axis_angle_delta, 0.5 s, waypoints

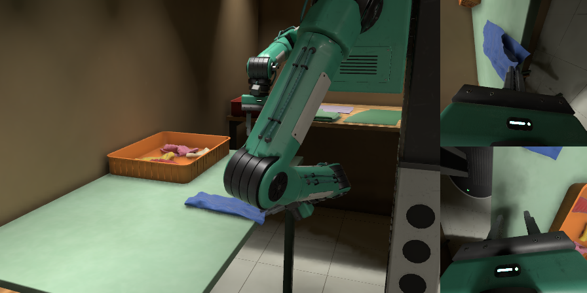R 367 -129 173, 1 9 -100, 94 34 4, 46. L 267 117 10, 85 0 -53, -53 0 -85, 2. Base. Camera -27 1189 489, 36 -90 -26, -93 -37 -1

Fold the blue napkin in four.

right position: 0.0 0.0 0.0
left position: 0.3 0.0 1.4; rotation: -0.03 1.00 -0.07 5.8; gripper: 0.4
base: 0.0 0.0 0.0
